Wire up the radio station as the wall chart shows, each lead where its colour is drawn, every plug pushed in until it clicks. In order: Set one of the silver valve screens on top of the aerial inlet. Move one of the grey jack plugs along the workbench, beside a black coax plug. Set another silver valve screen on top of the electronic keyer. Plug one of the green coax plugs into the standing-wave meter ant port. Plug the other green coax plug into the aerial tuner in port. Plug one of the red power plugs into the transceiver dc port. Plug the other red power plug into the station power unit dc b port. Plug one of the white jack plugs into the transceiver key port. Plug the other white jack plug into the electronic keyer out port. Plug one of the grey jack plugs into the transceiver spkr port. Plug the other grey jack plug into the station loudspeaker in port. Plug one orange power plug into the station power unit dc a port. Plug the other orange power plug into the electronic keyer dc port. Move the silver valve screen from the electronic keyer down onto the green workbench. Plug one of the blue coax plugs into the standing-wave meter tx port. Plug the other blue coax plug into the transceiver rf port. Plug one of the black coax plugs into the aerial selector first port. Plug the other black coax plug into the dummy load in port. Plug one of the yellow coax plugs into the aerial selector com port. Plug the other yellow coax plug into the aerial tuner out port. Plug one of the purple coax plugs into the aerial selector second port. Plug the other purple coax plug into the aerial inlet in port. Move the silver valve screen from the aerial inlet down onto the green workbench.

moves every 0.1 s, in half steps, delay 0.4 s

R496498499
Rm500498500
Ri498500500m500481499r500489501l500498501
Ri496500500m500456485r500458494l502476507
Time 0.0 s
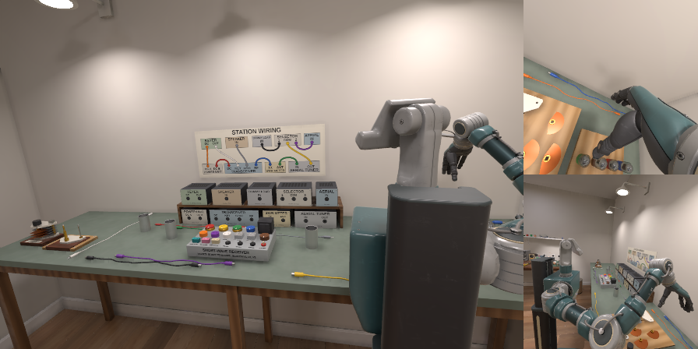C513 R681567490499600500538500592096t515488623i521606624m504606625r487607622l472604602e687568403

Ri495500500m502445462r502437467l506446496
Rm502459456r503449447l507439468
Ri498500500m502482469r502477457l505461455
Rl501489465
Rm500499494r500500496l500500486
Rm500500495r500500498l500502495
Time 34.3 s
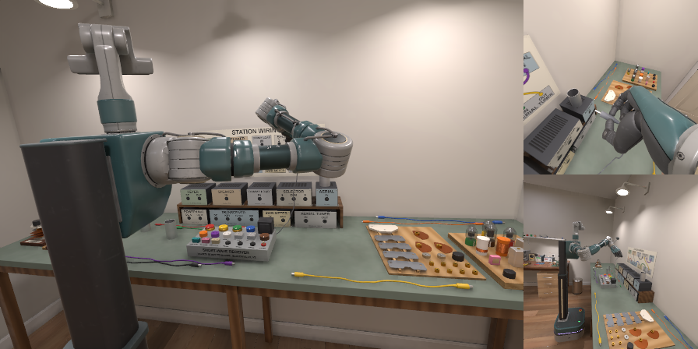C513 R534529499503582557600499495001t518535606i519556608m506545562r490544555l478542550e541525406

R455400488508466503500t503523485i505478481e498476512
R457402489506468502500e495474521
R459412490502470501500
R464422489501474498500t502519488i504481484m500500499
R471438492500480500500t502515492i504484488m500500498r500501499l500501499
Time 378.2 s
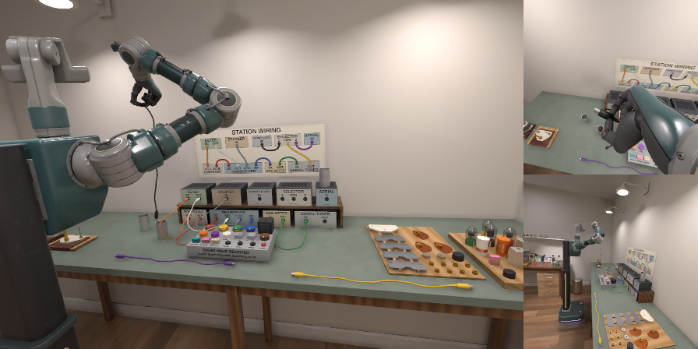C513 R386484493446582517534503594002t519534606i518558608m507546561r489544554l478543550e470491453

hold
hold
hold
hold
B500497500
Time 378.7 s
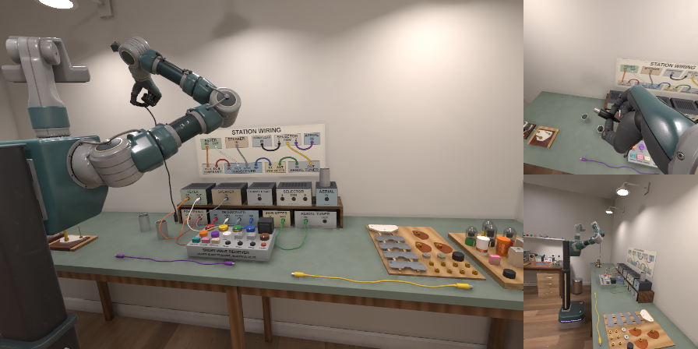C513 R386484493446582517534504594002t519534606i518558608m507546562r490544555l477542551e470491453

B500491500
B500483500
B501475500
B501467500
B501460500
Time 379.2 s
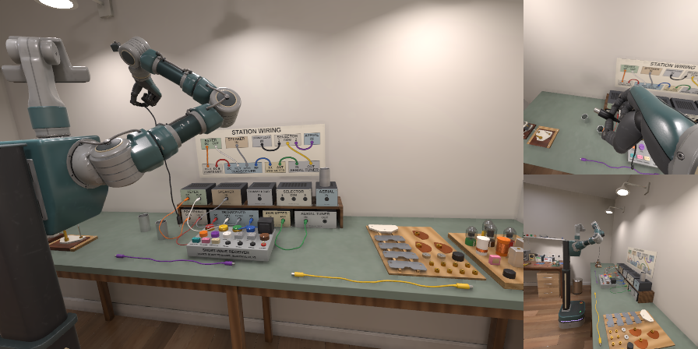C513 R386484493446582517534503594002t519534606i518558608m507546562r490544555l477542551e471491453

B501455500
B501451500
B501448500
B501446500
B501446500
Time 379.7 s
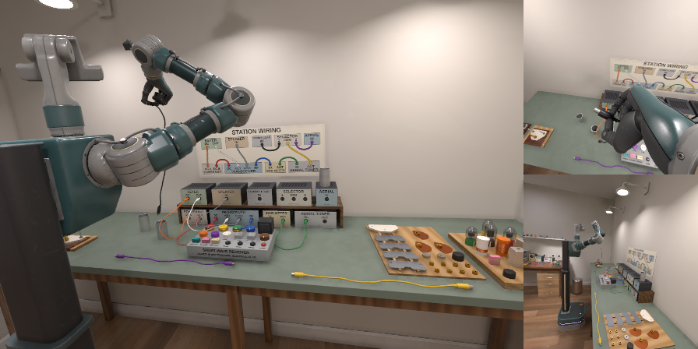C513 R399484491446582517534503594002t519534606i518558608m507546562r490544555l477542551e484491451

B501448500
B501451500
B501454500
B500459500
B500465500
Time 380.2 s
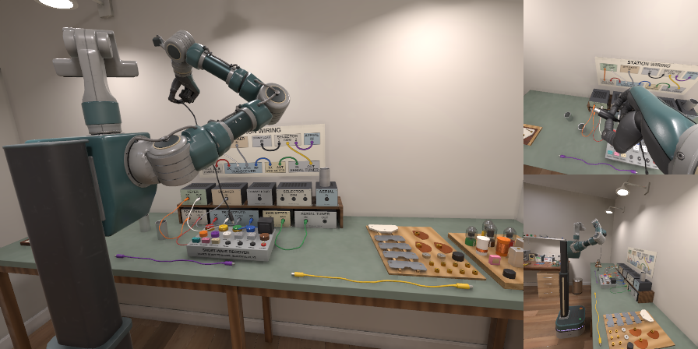C513 R426484486446582517534503594002t519534606i518558608m507546562r490544555l477542551e510491447

B500472500
B501479500
B501487500
hold
hold
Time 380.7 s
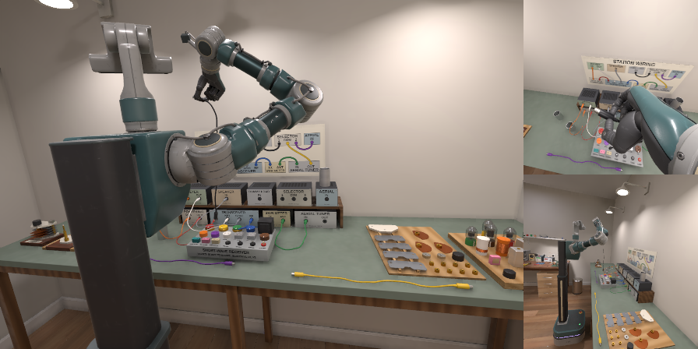C513 R448484483445582517534504594002t519534606i518558608m507546562r490544555l477542551e532491443

hold
hold
R503498497500502500500
hold
hold
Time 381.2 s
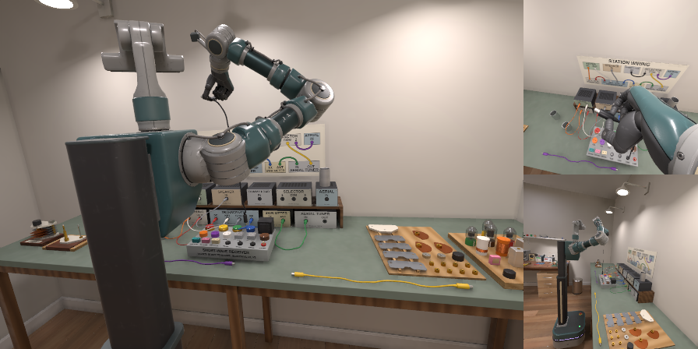C513 R454484482446582517534504594002t519534606i518558608m507546562r490544555l477542551e538491442

R494500498
hold
Rt500511495i503487492m500500501r500499500l501500500
hold
hold
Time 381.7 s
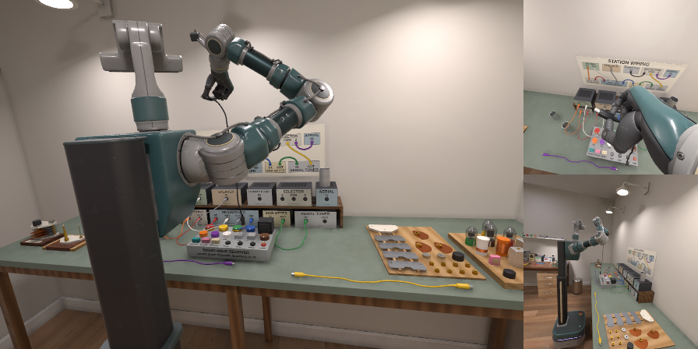C513 R454484482446582517535504594002t519534606i518558608m507546562r490544555l477542551e538491442

hold
hold
hold
hold
hold
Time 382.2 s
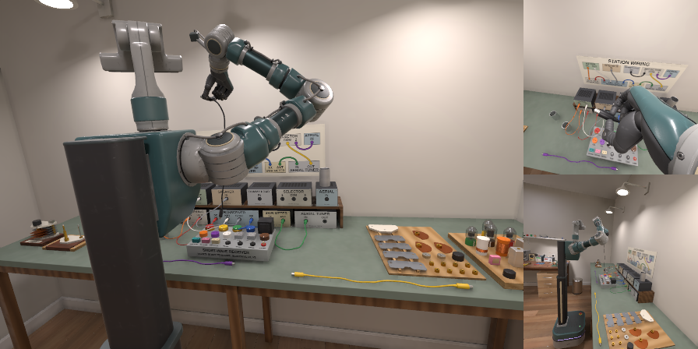C513 R454484482446582517535504594003t518534606i518557608m507546563r490543556l478542551e538491442

hold
R516498508499506502500
R538498520497512501500
R563498533497520503500
R575498539497524503500
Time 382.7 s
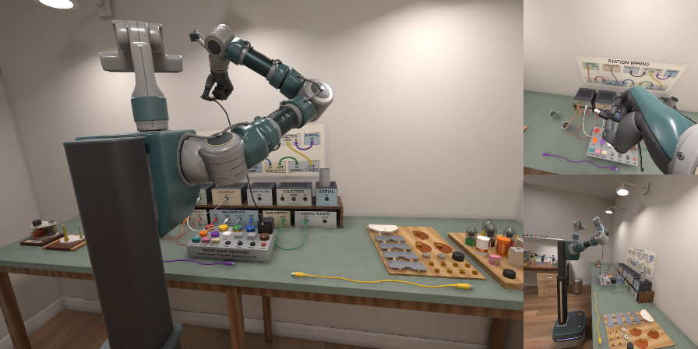C513 R454484482446582517535504594003t518534606i518557608m507546563r490543556l478542551e538491442

R587500543498526506500
R592502545498526506500
R596506547496528505500
R596506547496528505500
R595510544498528506500t501513494i503486491
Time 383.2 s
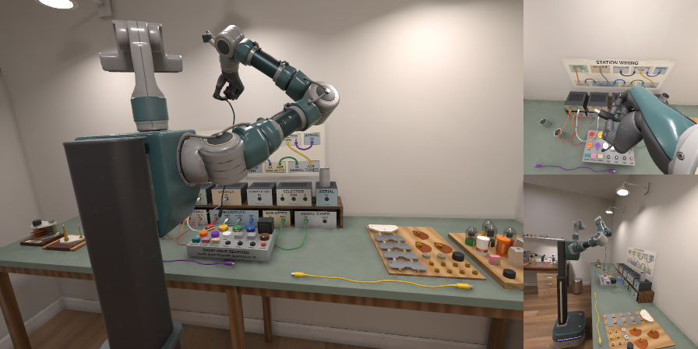C513 R465484488446581522546506588003t518534606i518557608m507546563r490543556l478542551e542494438

R595512542499528504500e523520470
R597516538499528504500e521518469
R597520538500526506500
R597526537500526506500t502512494i503487491
R598528535501526504500t502511495i503488492
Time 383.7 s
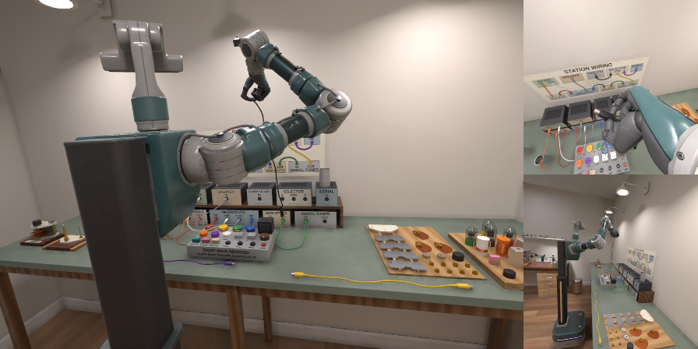C513 R490486501448579532565512575003t518534606i518557608m507546563r490543556l478542551e549500432

R595532531501526504500t502514493i503485490
R594538529501524504500t501513494i503486492
R593546524501524504500t501511494i503488492
R590550521499524504500e514520471
R587556518499522504500e513524475
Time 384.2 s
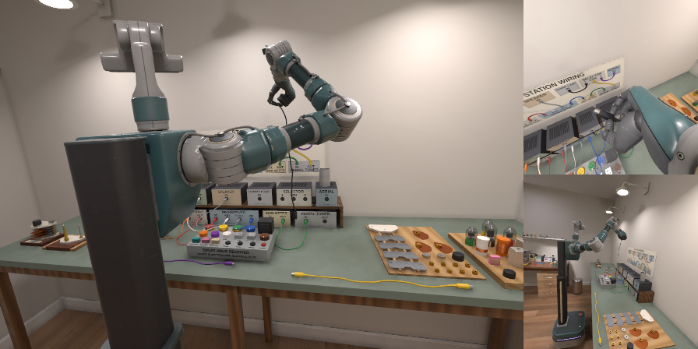C513 R517491512453577543580516558003t518534606i518557608m507546563r490543556l478542551e553506426

R583562512497522503500t501511495e512526479
R576574508493520502500e511526476
R571580502491520501500
R561586496489518500500
R549592492487518500500
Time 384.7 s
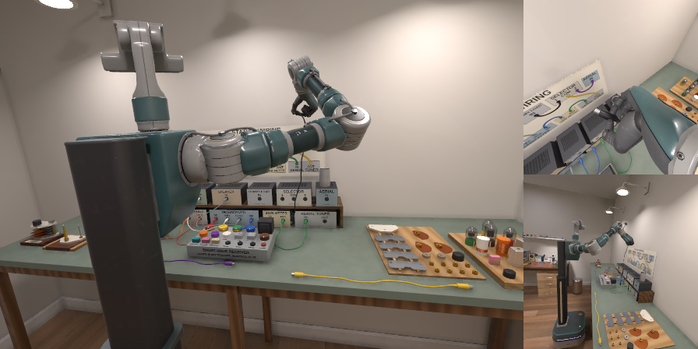C513 R541503519460576551589521540003t518534606i518557608m507546563r490543556l478542551e557512420

R534600487485516499500
R521602482485514499500
R502604477485514501500
R486604474485514501500
R469602474487514502500
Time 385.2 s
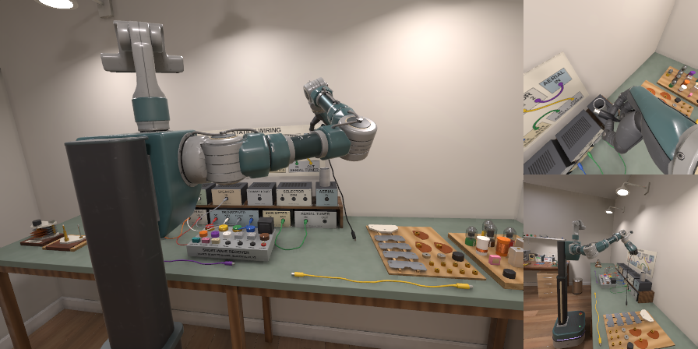C513 R559525520467579551594524523003t518534606i518557608m507546563r490543556l478542551e559518415

R456600474489514502500e502518488
R445594474490514503500e501512496
R438588478492514504500e499514504
R430584482497514503500e496522511
R425582484499514504500e495524513
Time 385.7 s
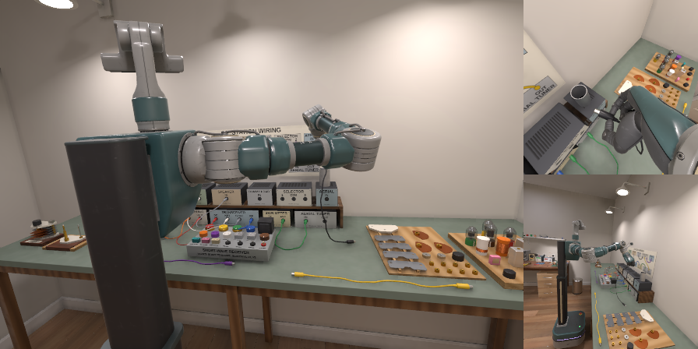C513 R560552514472585544596527508003t518534606i518557608m507546563r490543556l478542551e560525411

R420578487499514504500e493528521
R415574493499514502500
R412572503499512502500i503488493
R411570511499512502500
R416564528501512504500
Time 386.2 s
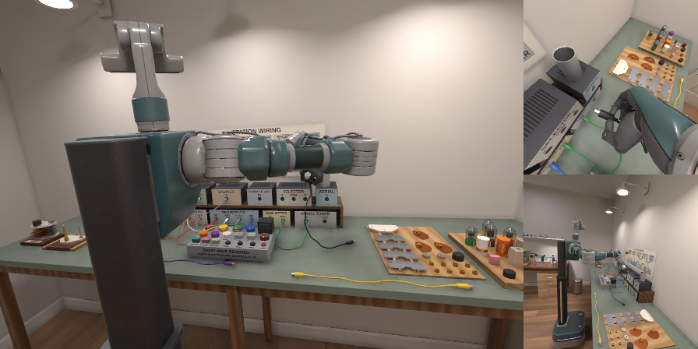C513 R544576509475587543595530494003t518534606i518557608m507546563r490543556l478542551e560530412

R425558544501512503500
R445542561499510502500
R465526568499508502500e455518569
R487512561t502513494i503487492e465506551
R499504546502504501500t502516492i503484490e475502536
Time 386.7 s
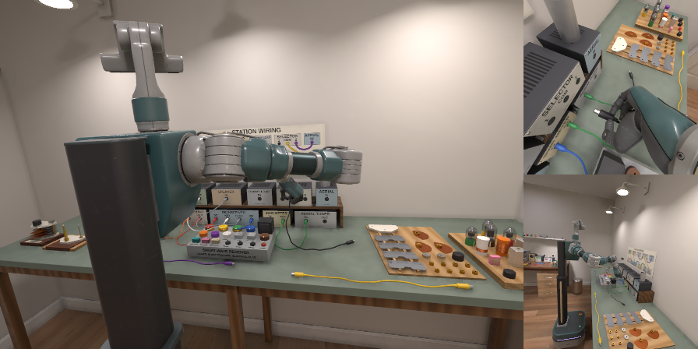C513 R523594511478586546593533483003t518534606i518557608m507546563r490543556l478542551e554539425

R501498526t502518490i504482488
Rt502514492i503486491m500500499
Rt502511494i502488493
hold
hold
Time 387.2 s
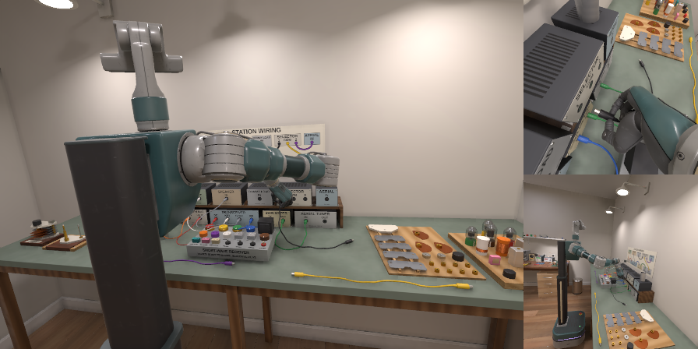C513 R516601526480586547591534477002t518534606i518557608m507546563r490543556l478542551e544544440

hold
hold
R498500506493498502500
R498500512484496503500
R498500516484496503500
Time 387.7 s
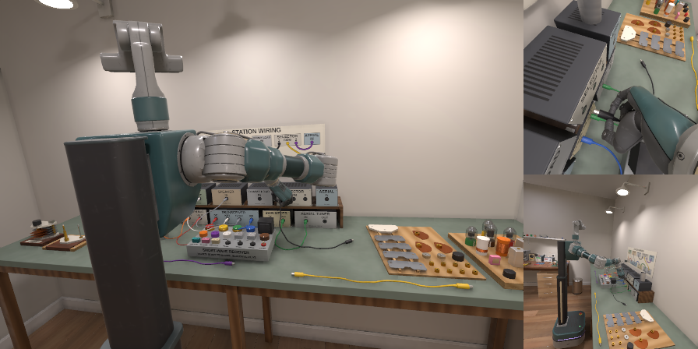C513 R516601528480586547591534476003t519534606i520557608m507546562r490543556l478542551e544544441

R497498514489498502500
R500498511
R499496508
R502498507500500500500
R499498508
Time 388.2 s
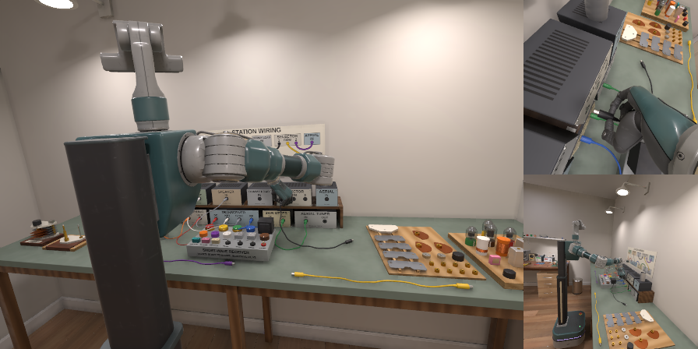C513 R516602530478589539591534475002t519534606i520557608m507546562r490543556l478542551e541543445

R497498508
R497496509t502513494i501486492m500500501
R497496509t503515492i502484489
Rt504518490i503482488
Rt505520488i505480486
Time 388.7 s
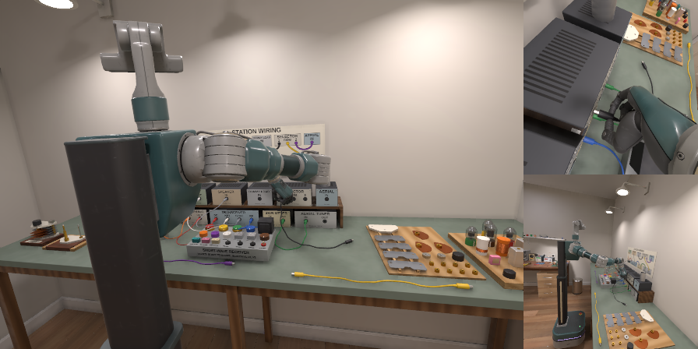C513 R516602532477590537591534475002t518534606i520557608m507546562r490543556l478542551e539543446

Rt505522486i505478484
Rt505524485i506477482
R499498504
R499498497
R498498489
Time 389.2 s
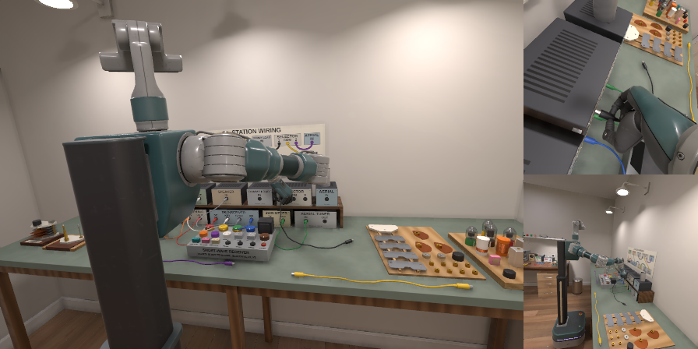C513 R516602533477590538591534475002t517535605i518557608m507546563r490543556l478542551e539544447

R498500489
R496502492t504522486i505478484
R497500501t503519489i504481487m500500499r500501499
R498498506t502514493i503485491m500500498r500501498l500501499
R497498508t502510495i503488493r500501499
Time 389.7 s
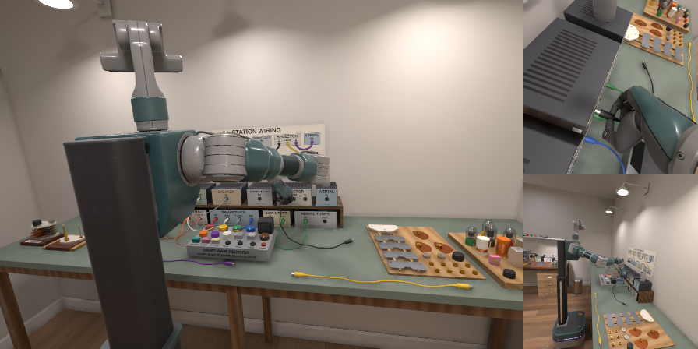C513 R516602532477590538591534475002t518535605i518557608m507546563r490543556l478542551e539544446

R497498508m500500499
R498498506t502511495m500500501r500500501l501499501
Rt502512494i503487492
Rt502515492i503484490
Rt503518490i504482488
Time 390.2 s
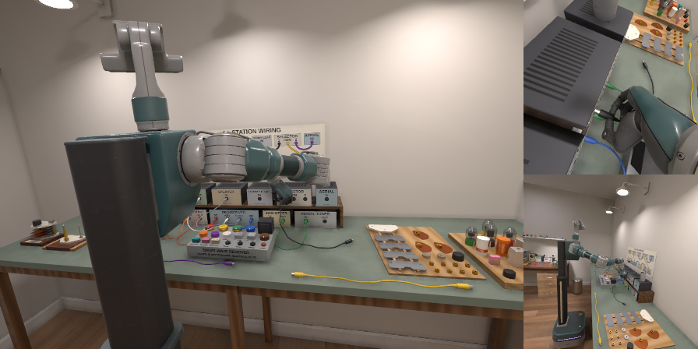C513 R516602533477590538591534475002t519534606i518557608m507546561r490544554l477543550e539544447

Rt503522486i505479484
R500498500500494500500t504525484i506476481r500499500
R502500501500490500500t504526483i506475480
R501498503500492500500
R500498506
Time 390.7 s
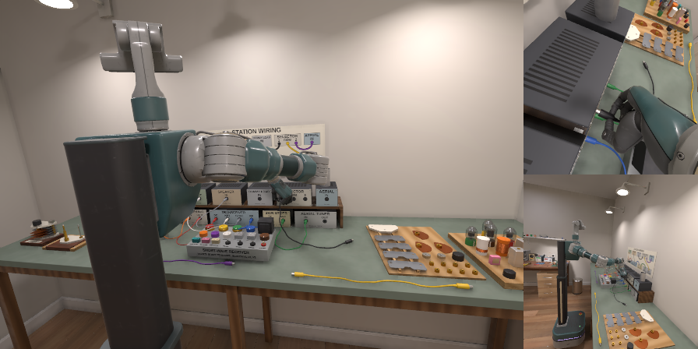C513 R516602534477590538591534475002t519534606i519557608m507546562r490544556l478542551e538544447

R499498510
R498498512
R498496512
R499496515
R497496516
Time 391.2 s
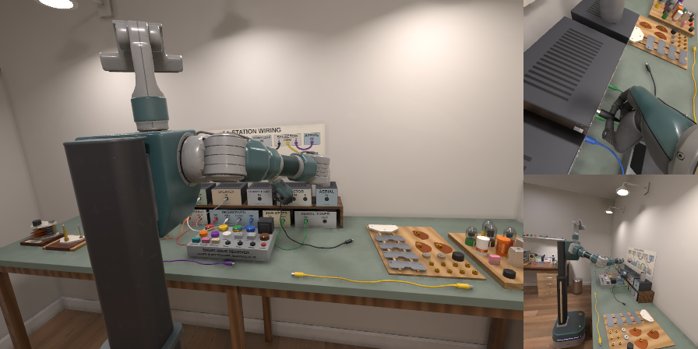C513 R516602534475590536592534479001t518535605i518557607m507546562r490543556l478542551e539544447

R497496514e495490509
hold
hold
hold
R500500506t503514493i503485491
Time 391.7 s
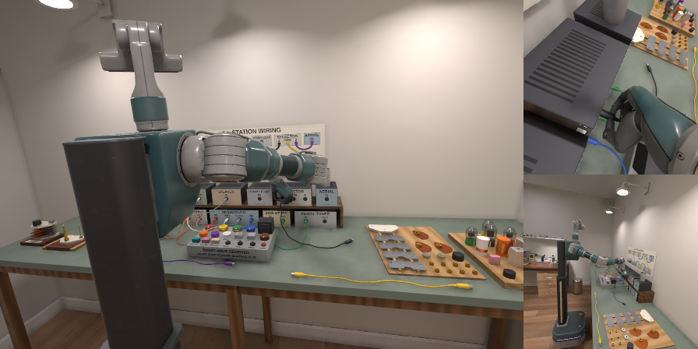C513 R517602535475590536592534479001t518535605i518558608m507546562r490543556l478542551e538544448

R502502501t501500500i500499500
R502502501t500499500i500501500
Rt500498500
R500502500t500497500i500500499
Rt500497500i500501499
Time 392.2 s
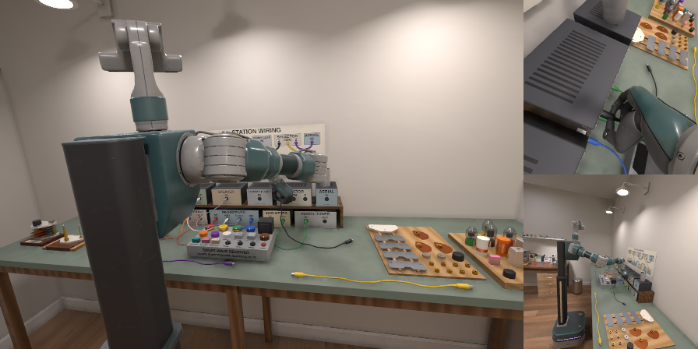C513 R517602535475590537592534479002t518535605i519558608m507546562r490543556l478542551e538543448

Rt500492502i499508500m500499504r500499504l500499503
Rt500492502m500499506
Rt500496501i499505500r500498507l501498506
Rt500501500m500500506l501499503
R508494488501502498500t500501500m500500506r500501503
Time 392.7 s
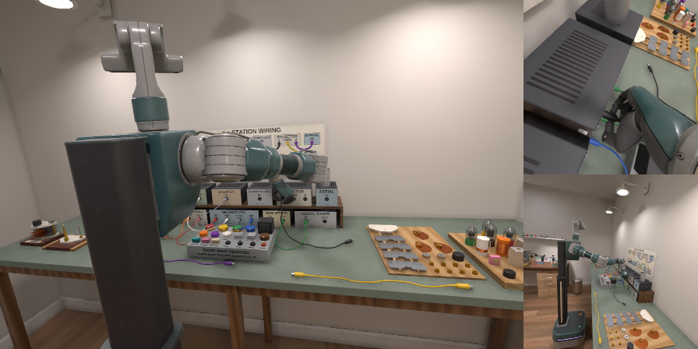C513 R517603536475590536592534479007t517531605i518561607m507546562r490543556l478542551e538543448

R530484470501506496500m500499505r500500502l500500502
R552488448501512492500m500499503r500500502
R570504434502520488500t500501499
R587526422502526484500t499504497r500499501l500500502
R579532426502524484500r500499501
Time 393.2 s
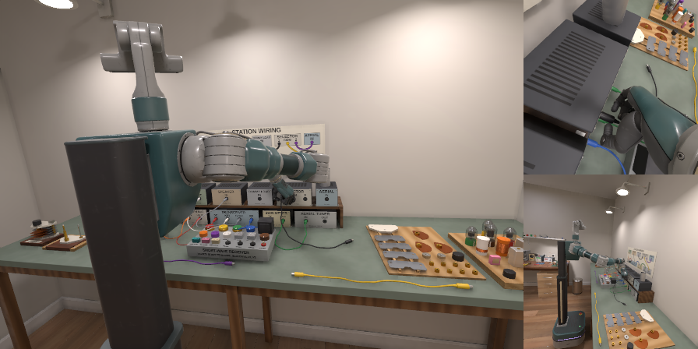C513 R519602535476590537592533478015t517526607i517567608m507544572r490541563l479540556e539543447

R574532429500524483500e527502452
R571534430499524485500e524500456
R571534430499524485500e522502457
R574536429499524485500e519504458
R576534429499524485500
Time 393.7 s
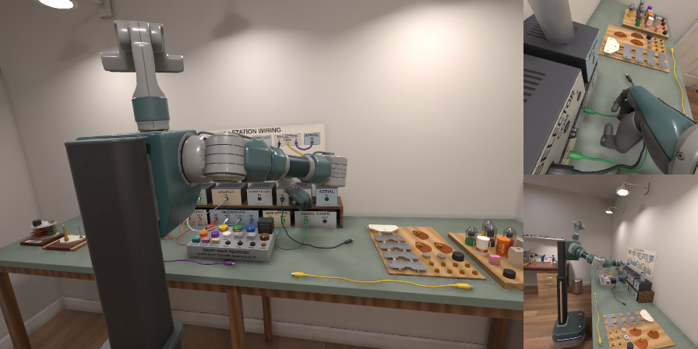C513 R538605518494591541590523462014t517526606i517567608m507543574r490540566l478539559e548543434

R576534429497524484500
R573532430497524484500
R569532435497522484500
R560528443496518486500
R546520455497514490500
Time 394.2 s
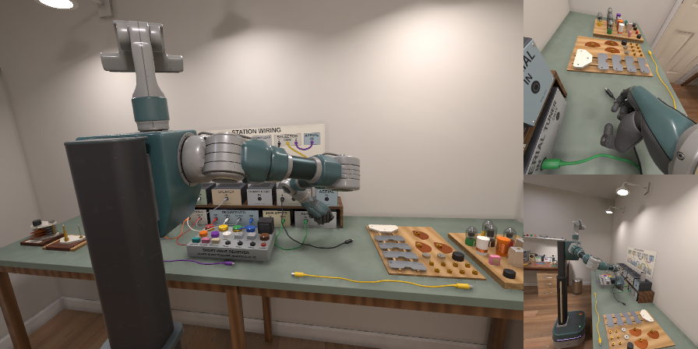C513 R558615500514591539582511444014t517526606i517567608m507543574r490540566l478539559e554543423

R527510471498510493500
R512504485
hold
hold
hold
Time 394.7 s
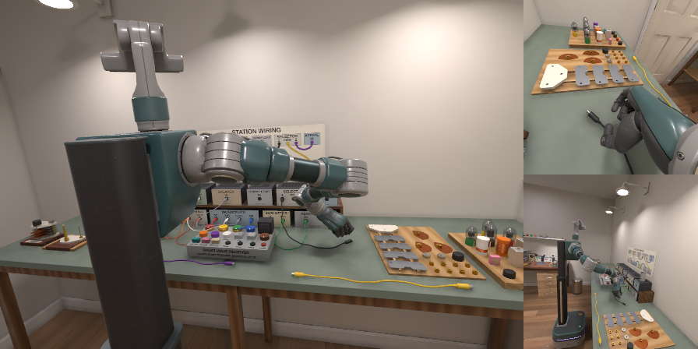C513 R575622486531589533572501431014t517526606i517567608m507543574r490540566l478539559e556545415

hold
hold
R497498501
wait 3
R506512506500514500500
R514526515500530500500e476522551
R515540522500540500500e463538563
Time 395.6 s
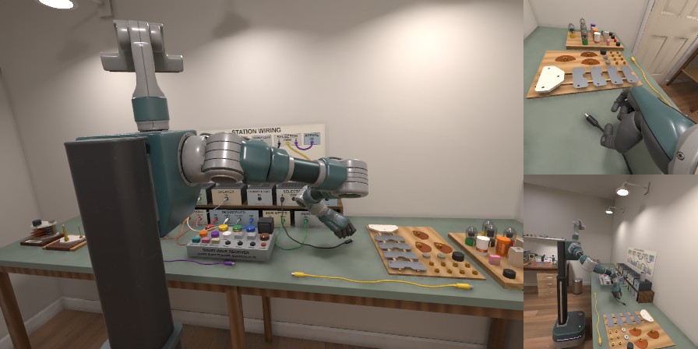C513 R576622485532589533572500430014t517526606i517567608m507543574r490540566l478539559e556545415

R515542522501540498500e455552561
R511544512500530500500e458550547
R508538507500518500500
R506528502
R502522501501502498500
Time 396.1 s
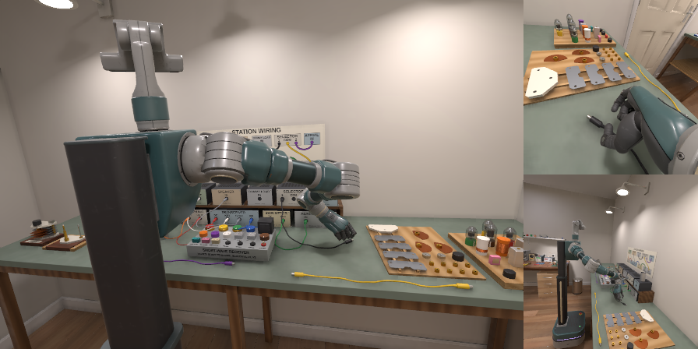C513 R579627488537589527559500419014t517526606i517567608m507543574r490540566l478539559e552549423

R500510500
hold
hold
hold
R499498497
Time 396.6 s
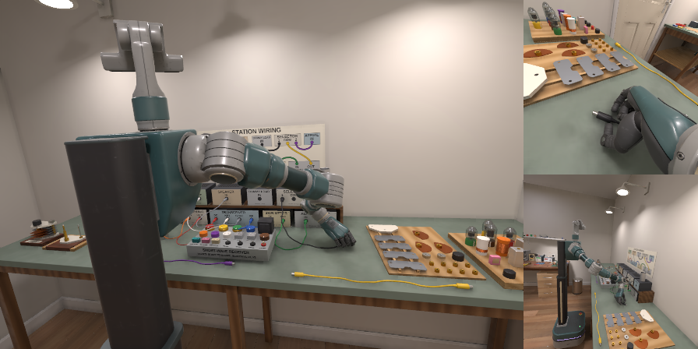C513 R581637490541589520546500411014t517526606i517567608m507543574r490540566l478539559e544558431

R499500497
R499502497
hold
R496502499
hold
Rt501504500i501495500
R498502499
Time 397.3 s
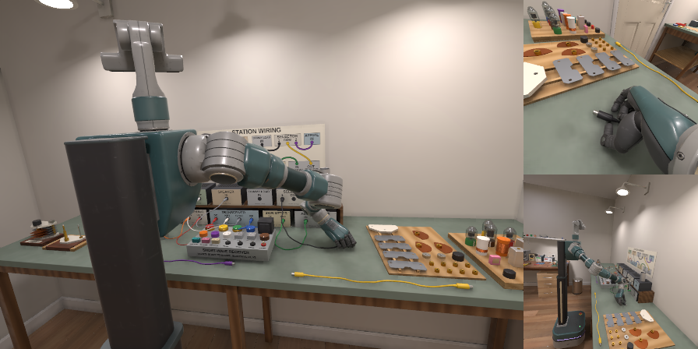C513 R581637490541589521546500411014t517526606i517567608m507543574r490540566l478539559e544558431

Ri501495500
R499500497t499502500i500495500
Rt499502501
Rt499502501i500495501
Rt500503500i501495500
R499502497t500504498i501496497
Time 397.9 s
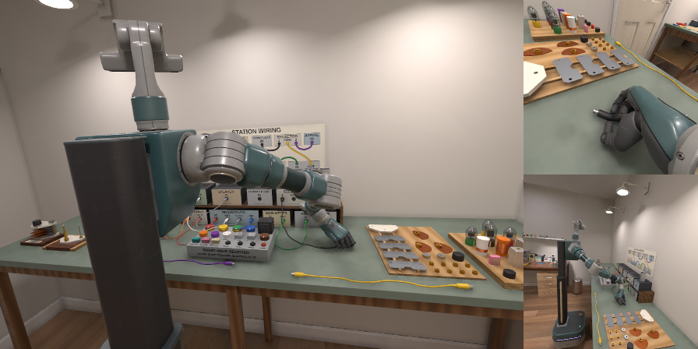C513 R581638491541589521546500411007t518530606i518562607m507543574r490540566l478539559e544558431

Rt501514492i503487491m500500498r500501498l501500498
Rt502523486i504480485m500500497r500500497
Rt503524485i505479484m500500497r500500497l501500497
R496498499t503524486i505477484m500500497r500500497
Rm500500497r500500497l501500498
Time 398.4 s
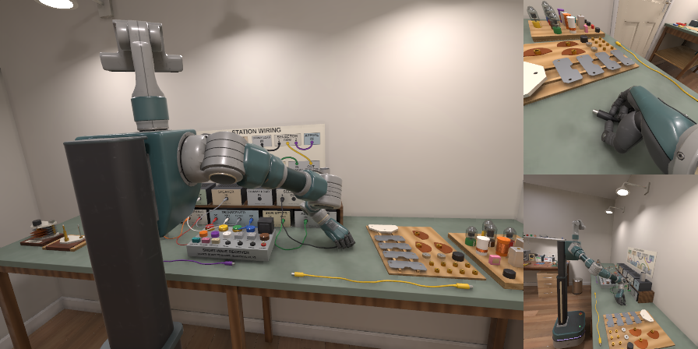C513 R581638491541589521546500411002t518533605i518558607m507543573r490540565l478539559e544558431

Rt503522487i505478485m500500497r500500497l500500498
Rt503522486i505477484m500500497r500500497l500500498
R499486497t503524485i505477483m500500497l500500498
R497466497m500500497r500501497l500501498
R499440497504496501500t503522486i505478483m500500497l500501498
